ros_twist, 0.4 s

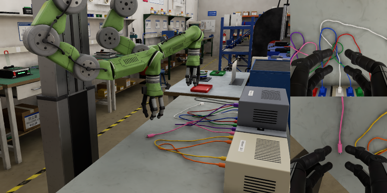R 269 93 102, 0 -1 -100, 82 -57 1, 24, tips 18 -20 147, 18 20 147, -18 20 147, -18 -21 147. L 357 441 187, 0 -1 -100, 0 100 -1, 21, tips 18 18 147, 18 -19 147, -18 -19 147, -18 19 146. Base. Camera 719 -964 487, -40 88 -25, 91 41 -2

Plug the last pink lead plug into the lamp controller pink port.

right_twist: {linear: {x: -0.001, y: 0.001, z: -0.035}, angular: {x: 0.00, y: 0.00, z: 0.00}}
right_gripper: {position: 0.025}
right_thumb: {thumb_x: 0.000, thumb_y: 0.000, thumb_z: 0.000}
right_index: {index_x: 0.000, index_y: 0.000, index_z: 0.000}
right_middle: {middle_x: 0.000, middle_y: 0.000, middle_z: 0.000}
right_ring: {ring_x: 0.000, ring_y: 0.000, ring_z: 0.000}
left_twist: {linear: {x: 0.001, y: 0.000, z: 0.001}, angular: {x: 0.00, y: 0.00, z: 0.00}}
left_gripper: {position: 0.021}
left_thumb: {thumb_x: 0.000, thumb_y: 0.000, thumb_z: 0.000}
left_index: {index_x: 0.000, index_y: 0.000, index_z: 0.000}
left_middle: {middle_x: 0.000, middle_y: 0.000, middle_z: 0.000}
left_ring: {ring_x: 0.000, ring_y: 0.000, ring_z: 0.000}
cmd_vel: {linear: {x: 0.000, y: 0.000}, angular: {z: 0.000}}
